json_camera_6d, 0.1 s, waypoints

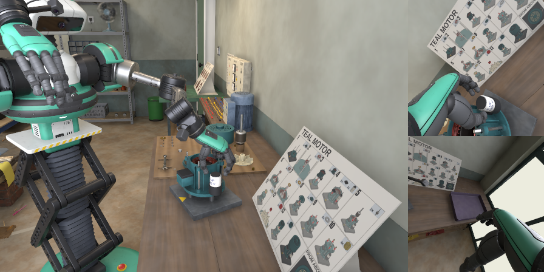R -311 -85 557, 0 94 35, 80 21 -56, 96, tips 15 -12 123, 21 106 124, 4 106 125, -13 107 122, -28 104 102. L 37 106 851, 2 88 47, -100 0 4, 44, tips 16 -17 124, 24 -76 125, 6 -77 126, -10 -41 65, -22 -40 57. Base. Camera 539, 0 -94 -35
{"right": {"position": [-0.311, -0.085, 0.557], "rotation": [0.599, -0.279, 0.751, 0.801, 0.214, -0.559], "gripper": 0.096, "thumb": [0.015, -0.012, 0.123], "index": [0.021, 0.106, 0.124], "middle": [0.004, 0.106, 0.125], "ring": [-0.013, 0.107, 0.122], "little": [-0.028, 0.104, 0.102]}, "left": {"position": [0.037, 0.106, 0.851], "rotation": [-0.037, 0.473, -0.880, -0.999, -0.003, 0.041], "gripper": 0.044, "thumb": [0.016, -0.017, 0.124], "index": [0.024, -0.076, 0.125], "middle": [0.006, -0.077, 0.126], "ring": [-0.010, -0.041, 0.065], "little": [-0.022, -0.040, 0.057]}, "base": [0.000, 0.000, 0.000]}

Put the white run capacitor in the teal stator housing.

{"right": {"position": [-0.312, -0.087, 0.557], "rotation": [0.598, -0.279, 0.751, 0.802, 0.211, -0.559], "gripper": 0.096, "thumb": [0.015, -0.012, 0.123], "index": [0.021, 0.106, 0.124], "middle": [0.004, 0.106, 0.125], "ring": [-0.013, 0.107, 0.122], "little": [-0.028, 0.104, 0.102]}, "left": {"position": [0.037, 0.069, 0.838], "rotation": [-0.040, 0.473, -0.880, -0.999, -0.004, 0.043], "gripper": 0.047, "thumb": [0.013, -0.013, 0.124], "index": [0.024, -0.077, 0.125], "middle": [0.006, -0.077, 0.126], "ring": [-0.010, -0.040, 0.066], "little": [-0.022, -0.040, 0.059]}, "base": [0.000, 0.000, 0.000]}
